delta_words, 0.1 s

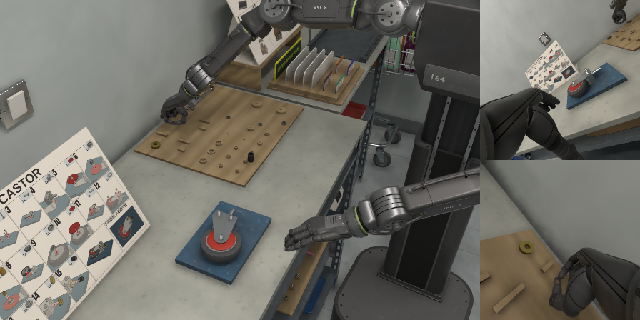R -209 896 1355, 0 100 1, -97 0 24, 4, tips 14 26 91, 15 49 91, 5 37 54, -9 35 49, -19 35 44. L 152 821 761, -29 96 3, 95 29 -11, 81, tips 13 10 103, 18 -89 104, 3 -90 105, -11 -90 102, -24 -88 86. Base. Camera 938, 0 61 79, 100 0 0

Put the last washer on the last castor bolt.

R right 13 up 11 near 35 ccw 4 close 4t501503498i501497498m500500502r500500500l501499501 L right 0 B500500500
